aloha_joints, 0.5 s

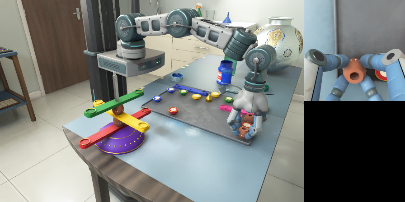R joints 36 -37 75 39 0 67 -52, 734 -80 35, 0 0 -100, 60 80 0, 34, tips 0 -26 157, 26 0 157, 0 27 157, -26 0 157. Torso joints 580. Base. Camera 913 -748 458, -61 66 -45, 73 68 -1
[0.620, -0.653, 1.302, 0.674, 0.007, 1.168, -0.904, 0.21, 0.000, -0.026, 0.157, 0.026, 0.000, 0.157, 0.000, 0.027, 0.157, -0.026, 0.000, 0.157, 0.580, 0.000, 0.000, 0.000]

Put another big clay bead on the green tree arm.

[0.720, -0.752, 1.152, 0.780, 0.007, 1.213, -0.896, 0.12, 0.000, -0.018, 0.154, 0.014, 0.000, 0.152, 0.000, 0.015, 0.153, -0.015, 0.000, 0.152, 0.580, 0.000, 0.000, 0.000]
